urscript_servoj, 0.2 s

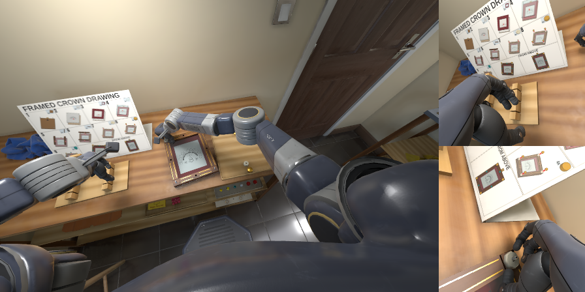R joints -13 69 -94 34 79 -33 3, 595 157 828, 0 0 -100, 67 74 0, 19, tips 17 23 106, 18 70 108, 6 44 68, -10 41 60, -22 40 54. L joints 83 95 -102 135 47 -76 91, 373 311 1000, 0 0 -100, -87 -50 0, 35, tips 15 -22 124, 24 -71 125, 7 -72 125, -10 -40 66, -21 -39 60. Torso joints 620. Base. Head -13 57. Camera 102 -14 1468, 52 -12 -84, -22 -97 0
servoj([-0.2211, 1.2012, -1.6384, 0.6016, 1.3767, -0.5807, 0.0468]) # right
rq_move(205) # right
set_thumb([0.017, 0.023, 0.106]) # right
set_index([0.018, 0.070, 0.108]) # right
set_middle([0.006, 0.044, 0.068]) # right
set_ring([-0.010, 0.041, 0.060]) # right
set_little([-0.022, 0.040, 0.054]) # right
servoj([1.4447, 1.6511, -1.7832, 2.3481, 0.8149, -1.3205, 1.5849]) # left
rq_move(163) # left
set_thumb([0.015, -0.022, 0.124]) # left
set_index([0.024, -0.071, 0.125]) # left
set_middle([0.007, -0.072, 0.125]) # left
set_ring([-0.010, -0.040, 0.066]) # left
set_little([-0.021, -0.039, 0.060]) # left
set_torso([0.620])
set_base([0.000, 0.000, 0.0000])
set_head([-0.2265, 0.9997])

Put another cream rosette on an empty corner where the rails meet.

servoj([-0.2164, 1.2225, -1.6797, 0.6152, 1.4086, -0.5764, 0.0619]) # right
rq_move(204) # right
set_index([0.017, 0.071, 0.108]) # right
set_middle([0.006, 0.044, 0.072]) # right
set_ring([-0.010, 0.039, 0.063]) # right
set_little([-0.021, 0.040, 0.056]) # right
servoj([1.4451, 1.6530, -1.7799, 2.3486, 0.8187, -1.3212, 1.5839]) # left
rq_move(162) # left
set_little([-0.021, -0.040, 0.059]) # left
set_base([0.000, 0.000, -0.0003])
set_head([-0.2251, 0.9988])
